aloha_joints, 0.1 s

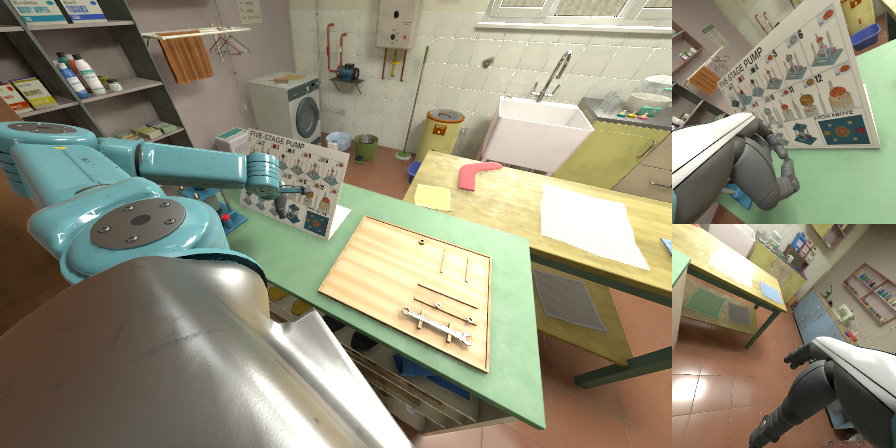R joints 94 102 -81 129 -110 70 -135, 371 -450 1143, 0 0 -100, 97 -24 0, 96, tips 15 -12 123, 21 106 124, 4 106 125. L joints 88 113 -106 131 39 -73 97, 264 555 1015, 0 0 -100, -41 -91 1, 2, tips 18 -34 107, 19 -57 109, 7 -44 63. Torso joints 398. Base. Head 53 45. Camera 89 65 1458, 43 57 -70, 80 -60 0
[1.529, 1.977, -1.843, 2.289, 0.681, -1.278, 1.688, 0.02, 0.018, -0.034, 0.107, 0.019, -0.057, 0.109, 0.007, -0.044, 0.063, 1.639, 1.779, -1.421, 2.255, -1.916, 1.215, -2.359, 1.00, 0.015, -0.012, 0.123, 0.021, 0.106, 0.124, 0.004, 0.106, 0.125, 0.398, 0.000, 0.000, 0.000, 0.922, 0.779]

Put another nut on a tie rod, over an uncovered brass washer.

[1.513, 2.090, -1.797, 2.213, 0.740, -1.222, 1.612, 0.00, 0.018, -0.040, 0.104, 0.020, -0.050, 0.105, 0.007, -0.045, 0.063, 1.639, 1.779, -1.421, 2.256, -1.917, 1.215, -2.359, 1.00, 0.015, -0.012, 0.123, 0.021, 0.106, 0.124, 0.004, 0.106, 0.125, 0.398, 0.000, 0.000, 0.000, 0.922, 0.779]
